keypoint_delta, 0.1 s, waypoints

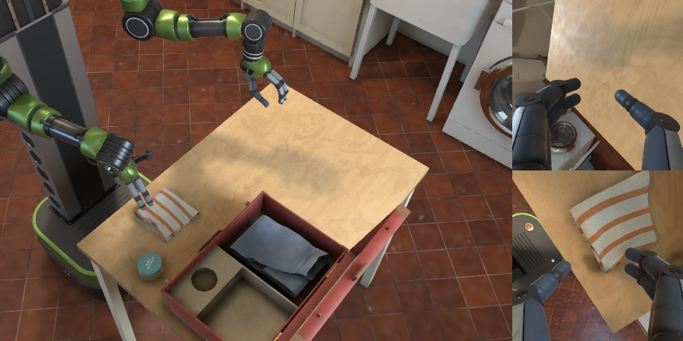R -270 1260 892, 26 96 -9, 48 -21 -85, 71, tips 0 -45 146, 12 44 147, -12 44 147. L 106 1161 1186, 50 76 -41, -73 63 27, 45, tips 0 32 146, 12 -30 147, -12 -30 147. Base. Camera 1323, 4 79 62, 100 -5 0

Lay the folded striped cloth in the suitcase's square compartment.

R503511527472507475512495497t500498500i500502500m500502500 L501500500496504502503498499t500499500i500500500m500501500 B500500500
